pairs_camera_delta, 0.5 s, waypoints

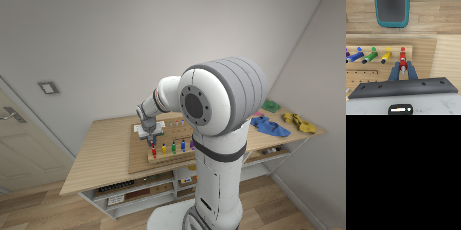R -113 158 636, 0 78 62, -95 20 -25, 20. Base. Camera 679, 0 -79 -62

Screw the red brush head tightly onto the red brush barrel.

position x=+1 y=+1 z=+4 rotation rx=-0.1 ry=+0.0 rz=+0.1 grip=-19
